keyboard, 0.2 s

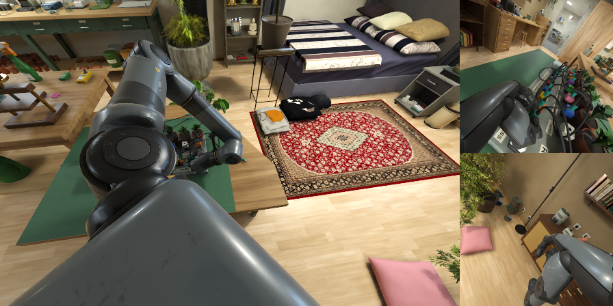R 480 325 -54, -1 100 0, 58 0 -82, 28, tips 17 16 108, 27 77 109, 6 44 75, -13 40 67. L -173 560 382, -55 50 67, 65 -25 72, 0, tips 16 -35 106, 25 -56 109, 6 -45 63, -14 -43 56. Base. Head 43 54. Camera 623, 0 81 58, 100 0 0

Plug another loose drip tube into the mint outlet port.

L> f2
